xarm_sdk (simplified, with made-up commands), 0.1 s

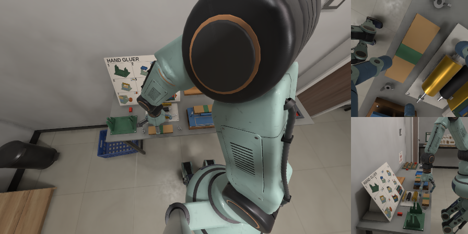R 294 274 92, 0 -1 -100, 100 -1 0, 109, tips 0 -36 147, 66 38 147, -66 38 147. Base. Camera 36 205 703, 44 -4 -90, -9 -100 0
arm.set_servo_cartesian([294.3, 274.0, 92.2, 179.9, 0.3, 89.2])
arm.set_gripper_position(653)
arm.move_thumb(0.0, -35.9, 146.9)
arm.move_index(66.0, 38.0, 147.0)
arm.move_middle(-65.5, 38.1, 146.6)
base.move(0.0, 0.0, 0.0)

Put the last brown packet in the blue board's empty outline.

arm.set_servo_cartesian([292.4, 275.1, 74.2, 179.9, 0.3, 89.7])
arm.set_gripper_position(651)
arm.move_thumb(0.0, -34.3, 146.0)
arm.move_index(66.0, 37.8, 147.0)
arm.move_middle(-66.1, 38.4, 146.4)
base.move(-0.1, 0.1, 0.0)
